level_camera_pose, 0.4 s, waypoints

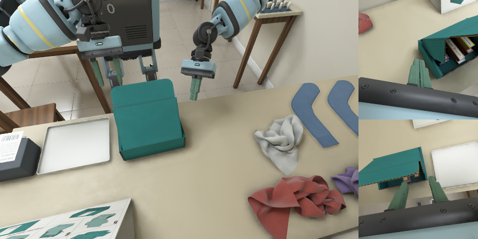R -201 386 431, 12 88 -45, -97 1 -26, 44. L 62 471 449, -15 69 -71, -91 18 37, 0. Base. Camera 627, 2 80 60, 100 -2 0
R450596358512588455403501474044 L515618362485569429409518537000 B500500500

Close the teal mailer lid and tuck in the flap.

R465589348506598480403501474044 L520618352474583450425515564004
